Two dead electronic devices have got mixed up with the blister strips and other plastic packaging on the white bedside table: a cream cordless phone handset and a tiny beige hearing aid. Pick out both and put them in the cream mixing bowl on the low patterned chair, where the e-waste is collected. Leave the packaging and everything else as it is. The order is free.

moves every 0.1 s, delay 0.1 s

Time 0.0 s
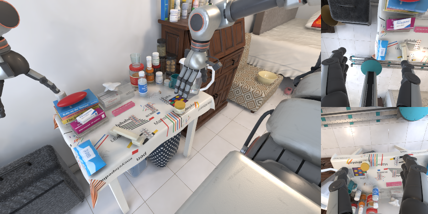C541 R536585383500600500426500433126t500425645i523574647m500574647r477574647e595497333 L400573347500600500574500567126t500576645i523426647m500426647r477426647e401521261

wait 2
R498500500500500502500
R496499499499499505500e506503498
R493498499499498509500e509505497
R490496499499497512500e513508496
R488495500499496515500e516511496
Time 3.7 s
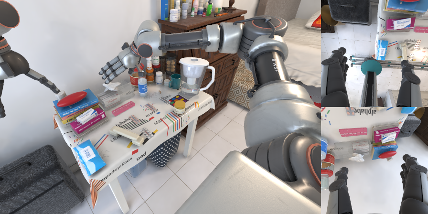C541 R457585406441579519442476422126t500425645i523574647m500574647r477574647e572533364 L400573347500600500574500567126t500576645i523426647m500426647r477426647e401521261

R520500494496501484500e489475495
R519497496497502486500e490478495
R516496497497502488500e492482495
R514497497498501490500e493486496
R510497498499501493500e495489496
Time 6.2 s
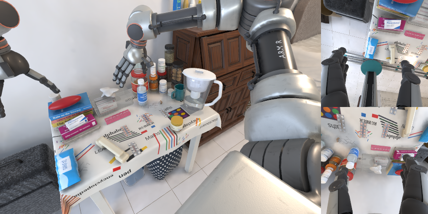C541 R472584402473595513433492426126t500425645i523574647m500574647r477574647e566517360 L400573347500600500574500567126t500576645i523426647m500426647r477426647e402521261

hold
hold
hold
hold
Ri500506498r500506498
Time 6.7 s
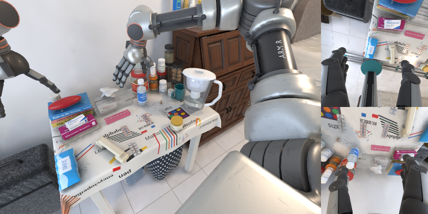C541 R472584402473595513433492426126t500425645i523574647m500574647r477574647e565517360 L400573347500600500574500567126t500576645i523426647m500426647r477426647e401521261

Ri500516492r500516492
Ri500516491r500516491
Ri500522486r500522485
Rr500516489
Ri500511491r500512491
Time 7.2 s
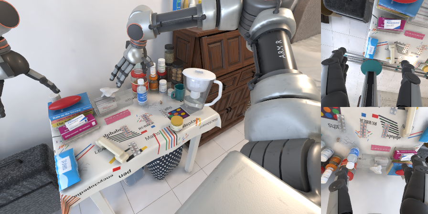C541 R472584402473595513433492426126t500425645i523592638m500574647r477591638e565517360 L400573347500600500574500567126t500576645i523426647m500426647r477426647e401521261

hold
Ri500503497r500501499
R501501501t500503500i500503497m500497500 L501501500500502500500t500497500i500503500m500503500r500503500
R504503505499500499500t500509500m500491500e502508503 L507502501500509500500t500491500i500509500m500509500r500509500
R508505510t500512500m500488500e504514505 L513504502500517500500t500488500i500512500m500512500r500512500
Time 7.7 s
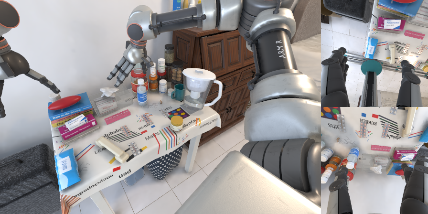C541 R472584402473595513433492426126t500425645i523599632m500573647r477601631e565517360 L400573347500600500575500566126t500575645i523427647m500427647r477427647e401521261

R511506513499500499500t500511500m500489500e505517506 L517506502500523500500t500489500i500511500m500511500r500511500
R513507515498500498500t500509499m500489499e504516505 L519507502500526500500t500492500i500511500m500511500r500511500
R514508516498500498500t500507499m500489499e501511504 L520508502500529500500t500493500i500511500m500511500r500511500
R515509519498501498500t500506500m500489500 L523509502500531500500t500494500i500511500m500511500r500511500
R517510521498501497500t500506500m500488498 L527510502500533500500t500494500i500511500m500511500r500511500
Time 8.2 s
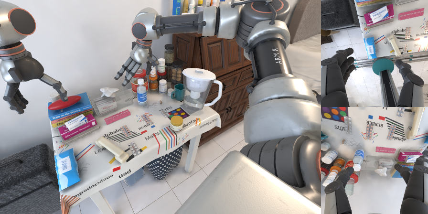C541 R478588409476597510433491426097t500440645i523598633m500555646r477601631e567525363 L410577348500600500596500527098t500561646i523445647m500445647r477445647e402523262

R518511523498500497500t500507500m500487494 L530512503500535500500t500493500i500511500m500511500r500511500
R519513523498500497500t500508500m500487489 L530513503500537500500t500492499i500511500m500511500r500511500e507507507
R519514523498500497500t500509499m500487486 L529514503500538499500t500491499i500504500m500504500r500504500
R518516522498500497500t500509498m500489490 L528516503500538499500t500490500i500504500m500504500r500504500
R516519521497500497500t500510495m500490495e489507504 L526520502500539500500t500490500
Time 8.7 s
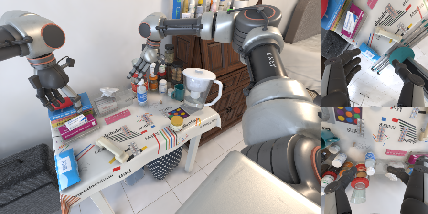C541 R487594420481598506432491427071t500448645i523598633m500536638r477601631e566530364 L424583349499600500594501465076t500552645i523459647m500459647r477459647e405527266

R515522519497501497500t500510491m500491498e488507504 L524523502500539500500t500499500
R513525517498501497500t500510488m500494499 L522525502500539500500t500491499i500507499m500507499r500507499
R512527515498500497500t500512488m500495500 L518527502500539500500t500498500i500501500m500501500r500501500e505517507
R510529513498500497500t500510492 L515529502500538500500t500495500e505517507
R508530510498500497500t500508496 L513530501500537500500t500498500e503519505
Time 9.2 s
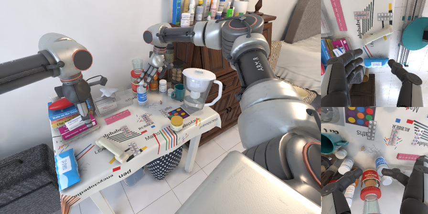C541 R496606431486599501432491428041t500464635i523598633m500523631r477601631e559536367 L438595350500600500544500410061t500543645i523464647m500464647r477464647e408537270

R506531508498500497500t500506499 L510531501500535500500e503520505
R505531506499500498500t500506501 L508531501500533499500e502521504
R504531505499500498500t500504500m500498499 L507531500500531499500e502520504
R504530505498500498500t500506499i500502498m500493497r500499500 L506530500500529500500e503518503
R504528505498500498500t500500499i500504496m500499499r500502498 L506528501500526500500e504516502
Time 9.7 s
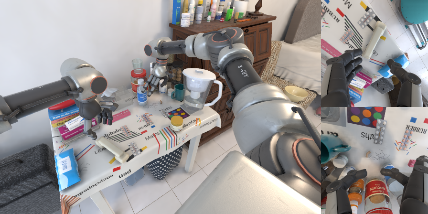C541 R500625436491600496431491428027t500475629i523598633m500520631r477601631e551545369 L444614351500600500472500404060t500540645i523462647m500462647r477462647e409548273

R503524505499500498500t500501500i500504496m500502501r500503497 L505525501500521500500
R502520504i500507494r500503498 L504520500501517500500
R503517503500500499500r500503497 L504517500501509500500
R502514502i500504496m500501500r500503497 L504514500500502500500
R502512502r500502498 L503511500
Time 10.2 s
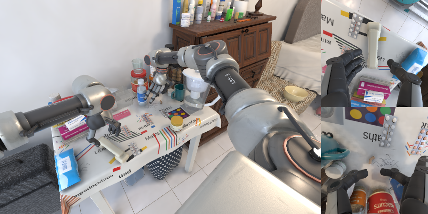C541 R502638438494600494431491428025t500477629i523602630m500520631r477601631e544554370 L447627351500600500440500420060t500540645i523462647m500462647r477462647e411556274

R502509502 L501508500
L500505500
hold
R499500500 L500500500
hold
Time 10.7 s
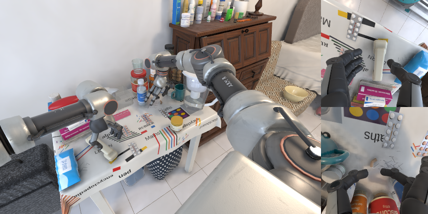C541 R503642439494600494431492428025t500477629i523602629m500520631r477602629e542557370 L448631351500600500440500420060t500540645i523462647m500462647r477462647e412558274

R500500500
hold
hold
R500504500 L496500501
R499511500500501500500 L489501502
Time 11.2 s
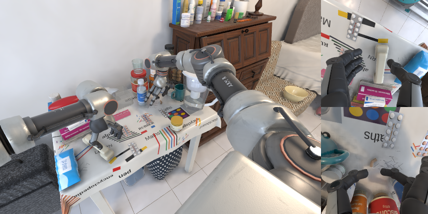C541 R503642439494600494431492428025t500477629i523603629m500520631r477602629e542557370 L448631351500600500440500420060t500540645i523462647m500462647r477462647e412558274

R498516500 L482502504
R498518500500501501500 L477502505
R499516500 L475501505
R500514500 L477501505
R500510500e492504499 L482501504
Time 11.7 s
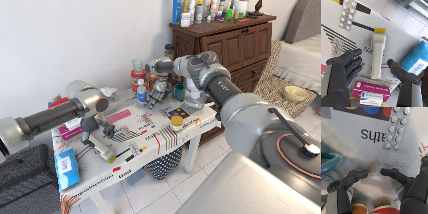C541 R502650439493600494430491429025t500477629i523603629m500520631r477602629e540562369 L438632354500600500440500420060t500540645i523462647m500462647r477462647e410559273

R500506500e494502499 L487501503e497497500
R500503500 L492500501
hold
hold
Rt500499502 L500501501i500501500m500501500r500501500
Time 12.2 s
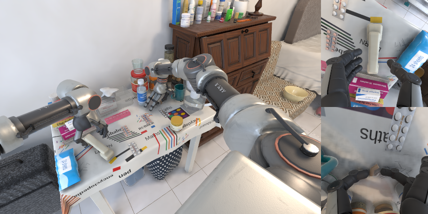C541 R502652439493600494430491429025t500478628i523603629m500520631r477602629e537564369 L431632355500600500440500420060t500540645i523462647m500462647r477462647e409559273

L499506502t500495500i500505500m500505500r500505500
L499512502500501501500
Rt500499502 L499517502t500495500i500505500m500505500r500505500
Rt500499503 L499519502t500498500i500501500m500501500r500501500
L500518501t500493499i500504499m500504499r500504499
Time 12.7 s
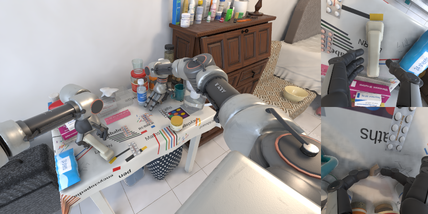C541 R502652439493600494430491429024t500478628i523603629m500520631r477602629e537563369 L431637356499600500439500421051t500536645i523467647m500467647r477467647e411562274

Rt500498503 L500515501t500498500i500502500m500502500r500502500
L500512501t500494499i500504499m500504499r500504499
L500508501t500500501i500501500m500501500r500501500
Lt500500501i500499500m500499500r500499500
Lt500501500i500499500m500499500r500499500
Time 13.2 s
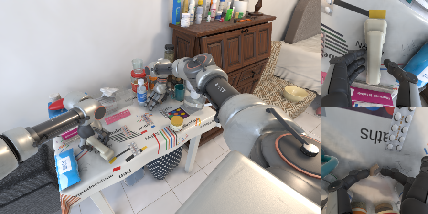C541 R502652439494600495430492429024t500478629i523603629m500520631r477602629e537563369 L431644356499600500439500421044t500532645i523470646m500470646r477470646e413567274

L499501500
Rt500497503
L500501501
hold
Rt500504501m500495500 Lt500495500i500505500m500505500r500505500
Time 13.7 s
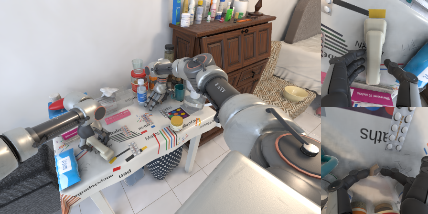C541 R502652439494600495430492429025t500478629i523603629m500520631r477602629e538563369 L431644356499600500439500421045t500532645i523469646m500469646r477469646e413567274

Rt500504500
R500504499499500500500t500504500m500495500
Rt500503500m500495500 Lt500495500i500504500m500504500r500504500
R499503499t500503500m500495500 Lt500495500i500504500m500504500r500504500
Rm500495500 Li500504500m500504500r500504500
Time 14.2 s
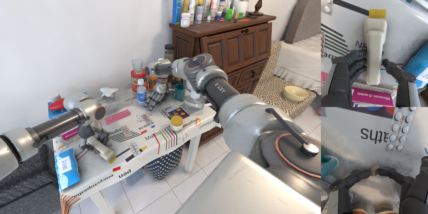C541 R502652439494600494430491429014t500482628i523603629m500514631r477602629e537564369 L431644356499600500439500421034t500527645i523475646m500475646r477475646e413567274

Rt500503501m500495500 Lt500496500i500504500m500504500r500504500
Rt500503501m500495500 Lt500501500i500499500m500504500r500504500
Rt500503501m500495500 Li500499500m500499500r500501500
Rt500499500m500499499 Lt500496499i500502500m500501500
Rt500500499i500498502m500497497r500498502 Lt500492498i500504499m500502499r500501499
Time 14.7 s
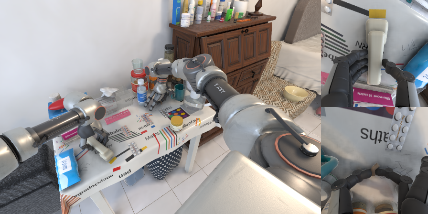C541 R502652439494600494430491429006t500485628i523603629m500509631r477602629e537564369 L431644356499600500439500421030t500526645i523476647m500478647r477479647e413567274

Rt500502499i500496504m500494496r500494505 Lt500489497i500505499m500504499r500503499
Rt500504499i500494505m500493496 Lt500491498
Ri500494505r500494505 Lm500505499r500504499
Rt500504499i500494505m500493497r500494505 Li500505499
Rt500504499i500494505r500493505
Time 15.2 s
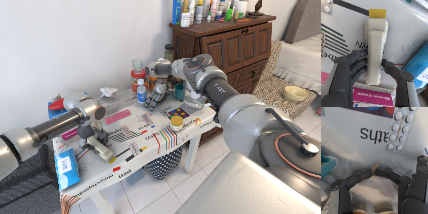C541 R502652439494600494430491429004t500486627i523597634m500507630r477596634e537564369 L431644356499600500439500421028t500523645i523477646m500478646r477478646e413567274

Ri500493505r500493505
Ri500494504r500494504
Rr500494504
Ri500495503r500495503
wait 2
Ri500495503
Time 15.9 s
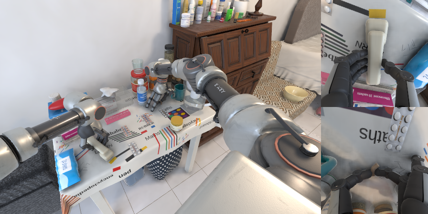C541 R502652439493600494430491429004t500486628i523588640m500507630r477588640e537564369 L431644356499600500439500421028t500524645i523477647m500478647r477478646e413567274

hold
R501500500 L500497500
R501497500r500496502 L500492500
R500491501 L500484500
R500484500t500503499i500500499m500495498r500499500 L500477500
R501476500 L500470500e495480499
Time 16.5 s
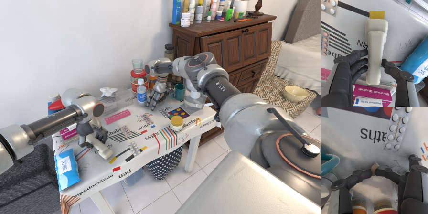C541 R502649439493600493430491429004t500486628i523584643m500507630r477584642e538562369 L431639355499600500439500421028t500524645i523477647m500478647r477478646e412565273

R500469500 L500463498e492476497
R500463500i500503498r500503498 L498457495e487474495
R500456500 L496453490e484470490
R500451500 L495451484
R501449500e508474498 L493453478
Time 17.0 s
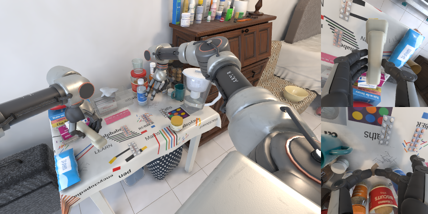C541 R502629439494600494430491429004t500486628i523587640m500507631r477587640e545550370 L430616352499600500439500421028t500524645i523477647m500478647r477478646e406551271

R499448498e505471497 L490456472
R498449494500500499500e508471495 L488462466
R497450489 L487467461
R497452484 L486472457
R495456476500500499500 L484477455
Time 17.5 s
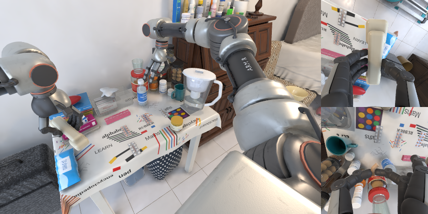C541 R502600436494600495430492429004t500486628i523587640m500507631r477587640e551535368 L424595334499600501439500421028t500524645i523477647m500478647r477478646e390536258

R493460469e523475491 L484482453499500499500e471487460
R492466463500500499500e524478490 L484485452e473488459
R491474457500500499500e524483491 L483485451e475490458
R490481454e522487491 L483486451e477492457
R489487451500500499500e519490492 L484486452e480494456
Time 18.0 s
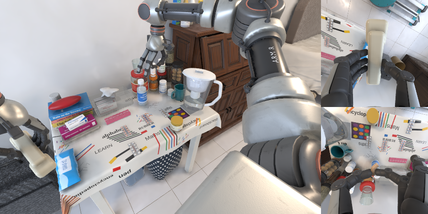C541 R498583418496600496430494429004t500486628i523587640m500507631r477587640e564523363 L416586311499600501439501421028t500524645i523477647m500478647r477478646e373529235

R489491450e516492493 L484486452e482495454
R489494449e513492494 L483486451e485495453
R489496449499500500500e509493494 L484487452e487496452
R488496449500500499500e505492495 L485487453e490498453
R489496449e502491495 L485488457e493500456
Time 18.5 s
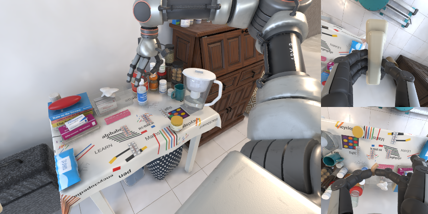C541 R491577388497600498429496429004t500486628i523587640m500507631r477587640e573518359 L406577281500600501439501421028t500524645i523477647m500478647r477478646e363526209

R489495449e499490495 L487489463e495500462
R488495449499500499500e496488496 L490491470e498501468
R488496450e492486496 L492493476e499501474
R488496450e490485495 L494496485e500501483
R489496451499500499500e487484495 L497498494
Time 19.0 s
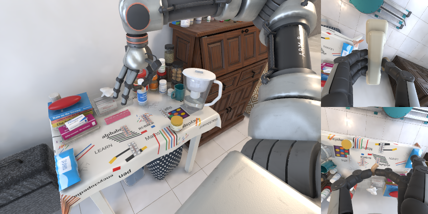C541 R485574360499600499429498429004t500486628i523587640m500507631r477587640e572512356 L400572264500600501439500421028t500524645i523477647m500478647r477478646e361527189

R490496455e486484495
R491497461499500500500e486485494
R492498468
R494498474499500500500
R496498483
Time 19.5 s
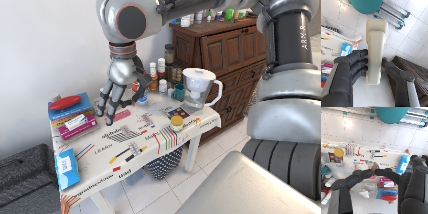C541 R481572338499600500429499429004t500486628i523587640m500507631r477587640e565503353 L399572263500600500439500421028t500524645i523477647m500478647r477478646e361526187

R498499493
R499500499
hold
hold
hold
B500498499
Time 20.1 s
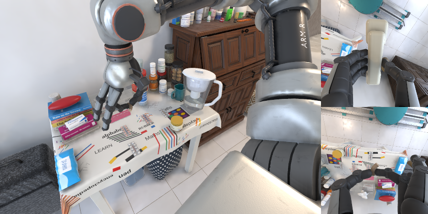C541 R480571335500600499429499429004t500486628i523587640m500507631r477587640e563502352 L399572263500600500439500421028t500524645i523477647m500478647r477478646e361526187

B499494497
B498491496
L502499500500500500500 B498488495
L501499500 B498485493
B497482492
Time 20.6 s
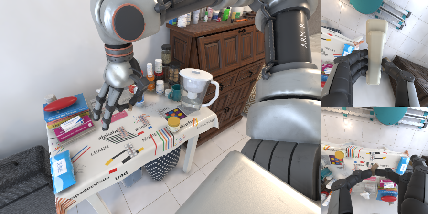C541 R480571335500600499429499429004t500486628i523587640m500507631r477587640e564502352 L399572263500600500439500421028t500524645i523477647m500478647r477478646e362526188

B496479491
B497476490
B497473489
B496471487
B496468486
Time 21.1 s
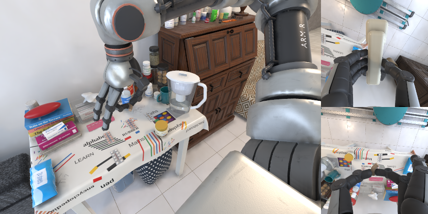C541 R480571335500600499429499429004t500486628i523587640m500507631r477587640e563502352 L399572263500600500439500421028t500524645i523477647m500478647r477478646e361526187

B496465485
B496461484
B497459483
B497456482
B497453481
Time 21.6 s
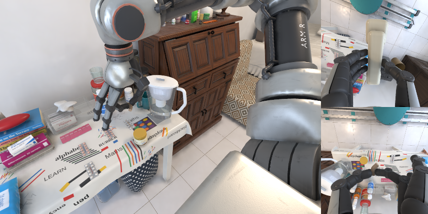C541 R480571335499600499429499429004t500486628i523587640m500507631r477587640e563502352 L399572263500600500439500421028t500524645i523477647m500478647r477478646e361526187

B498451480
B498449479
B499446478
B501443477
B501441476
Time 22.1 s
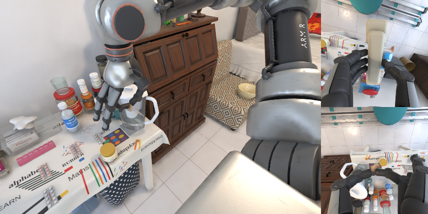C541 R480571335500600499429499429004t500486628i523587640m500507631r477587640e563502352 L399572263500600500439500421028t500524645i523477647m500478647r477478646e361526187

B502439476
B504437475
B505436475
B507434474
B508432473
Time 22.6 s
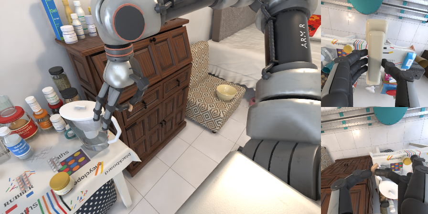C541 R480571335499600499429499429004t500486628i523587640m500507631r477587640e563502352 L399572263500600500439500421028t500524645i523477647m500478647r477478646e361526187

B509431473
B511431473
B513430472
B515429472
B516428472
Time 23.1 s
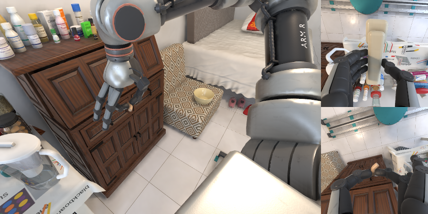C541 R480571335499600499429499429004t500486628i523587640m500507631r477587640e563502352 L399572263500600500439500421028t500524645i523477647m500478647r477478646e361526187

B518428472
B520429471
B521429471
B523430471
B524430472
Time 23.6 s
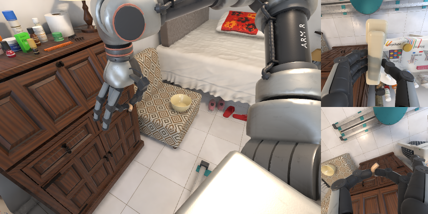C541 R480571335499600499429499429004t500486628i523587640m500507631r477587640e563502352 L399572263500600500439500421028t500524645i523477647m500478647r477478646e361526187

B525431472
B527433472
B529434472
B529435472
B530437473
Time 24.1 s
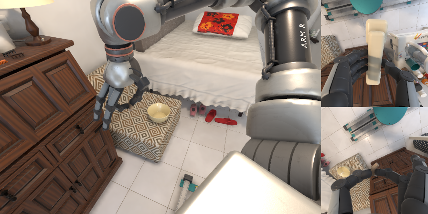C541 R480571335499600499429499429004t500486628i523587640m500507631r477587640e563502352 L399572263500600500439500421028t500524645i523477647m500478647r477478646e361526187

B531440474
B531441474
R500500499501500499500 B532443474
B532446475
R500500500 B532448476
